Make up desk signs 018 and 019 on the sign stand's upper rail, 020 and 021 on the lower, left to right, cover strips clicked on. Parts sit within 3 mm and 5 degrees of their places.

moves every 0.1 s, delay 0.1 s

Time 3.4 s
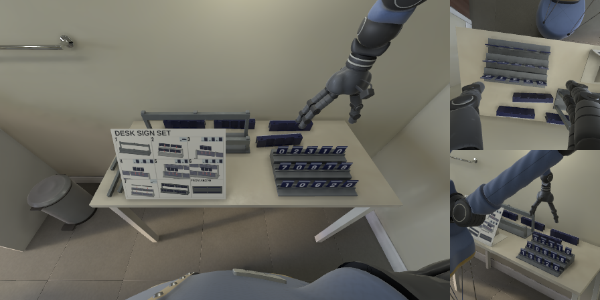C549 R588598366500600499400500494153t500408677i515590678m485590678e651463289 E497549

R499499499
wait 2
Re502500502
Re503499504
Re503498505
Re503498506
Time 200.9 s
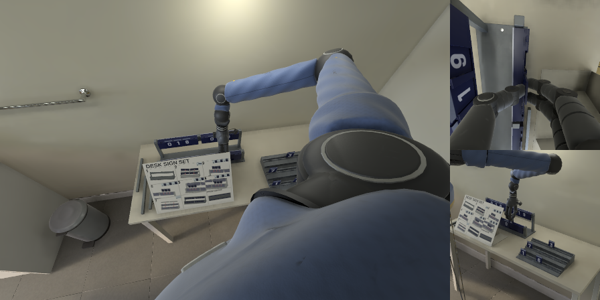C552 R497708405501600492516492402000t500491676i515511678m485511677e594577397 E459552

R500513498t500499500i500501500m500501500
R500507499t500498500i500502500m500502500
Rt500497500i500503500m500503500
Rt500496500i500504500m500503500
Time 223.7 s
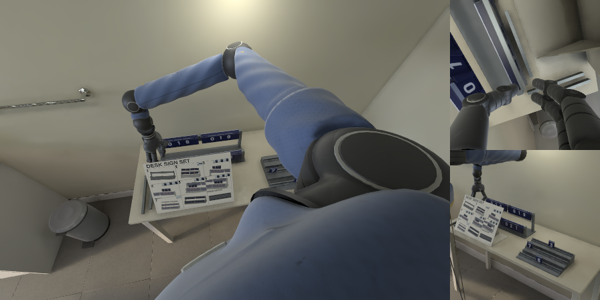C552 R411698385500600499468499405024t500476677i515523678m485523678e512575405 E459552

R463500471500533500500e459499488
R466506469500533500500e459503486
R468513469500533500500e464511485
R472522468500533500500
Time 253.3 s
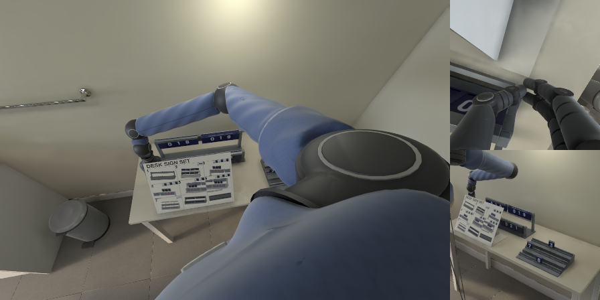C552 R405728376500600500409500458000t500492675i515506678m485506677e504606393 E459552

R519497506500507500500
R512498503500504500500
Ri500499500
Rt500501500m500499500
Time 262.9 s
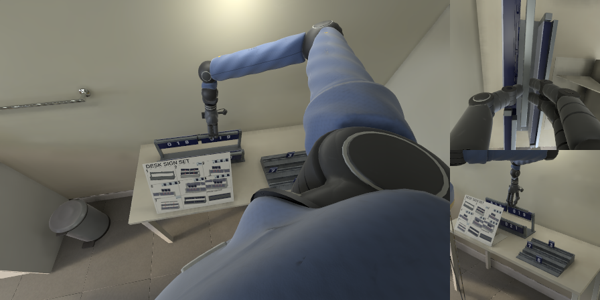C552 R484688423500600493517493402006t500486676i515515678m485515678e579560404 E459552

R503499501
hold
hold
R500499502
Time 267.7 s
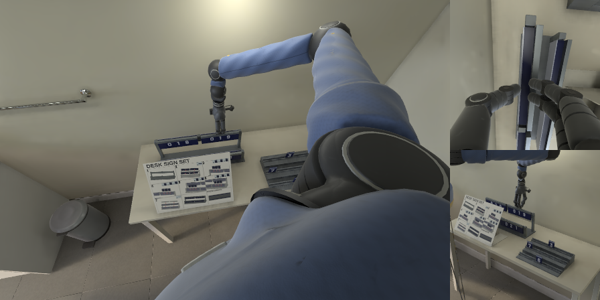C552 R492690435500600498518498402014t500480677i515516677m485517677e584560404 E459552

R502506499i500507505
R502500498m500505504
R502493497t500498500i500509504m500507503
R503486496t500490500i500518502m500516501
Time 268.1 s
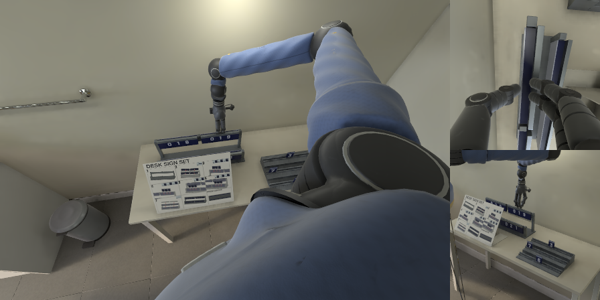C552 R493689435500600499518499402017t500480677i515519680m485519680e585560403 E459552

R505480496t500482500i500524499m500521499
R509475497t500480500i500517497m500518497
R513473497i500508497m500510497
R518473498m500503498
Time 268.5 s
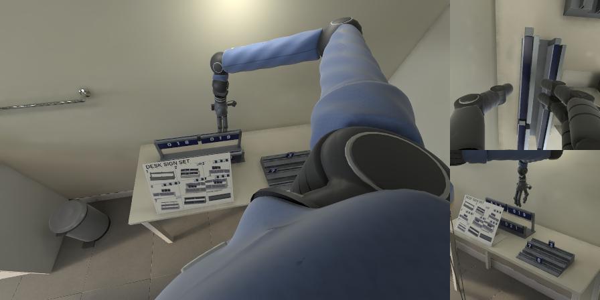C552 R496681434500600500518500402055t500462677i515541680m485539679e590557401 E459552

R521474498
R523474498500501500500
R524474498
R524474498
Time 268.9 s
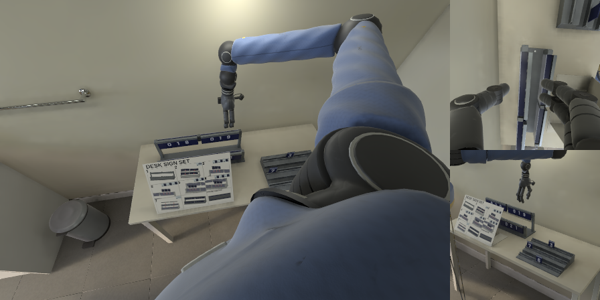C552 R505670433499600500517501401060t500458677i515541678m485541678e600554396 E459552

R523476498
R521480498
R517483499499501499500e513494493
R512487498
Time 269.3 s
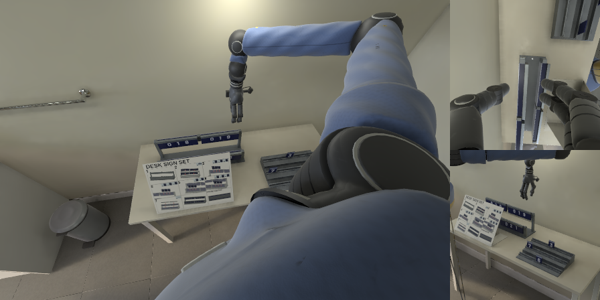C552 R514661433499600500517501401060t500458677i515541678m485541678e610552391 E459552

R508490498
R505494498
hold
hold
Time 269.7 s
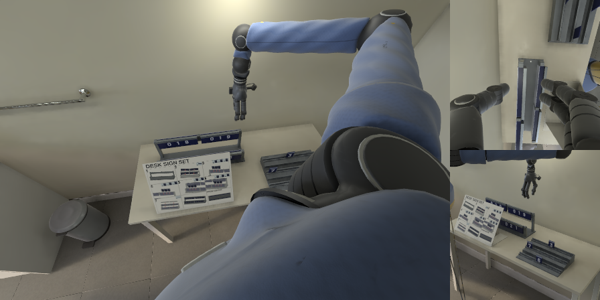C552 R518658433500600500516500401060t500458677i515541678m485541678e613550390 E459552

hold
hold
hold
hold
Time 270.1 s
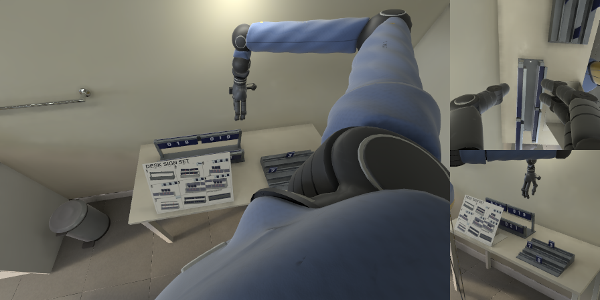C552 R518658433500600499516499401060t500458677i515541678m485541678e613550390 E459552

hold
hold
hold
hold
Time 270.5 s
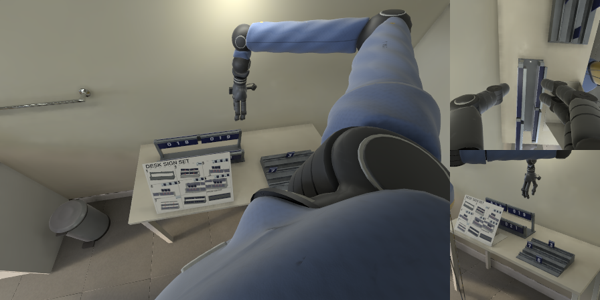C552 R518658433500600499516499401060t500458677i515541678m485541678e613550390 E459552

hold
hold
hold
hold
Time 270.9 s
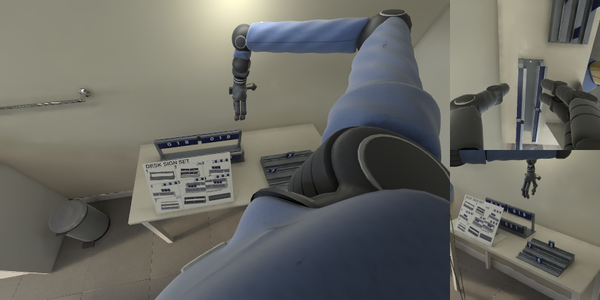C552 R518658433500600499516499401060t500458677i515541678m485541678e613550390 E459552

hold
hold
hold
hold
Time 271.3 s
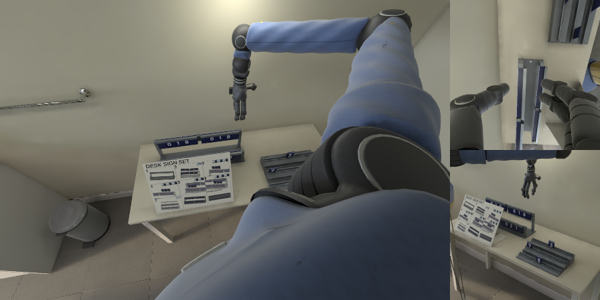C552 R518658433500600499516499401060t500458677i515541678m485541678e613550390 E459552

done
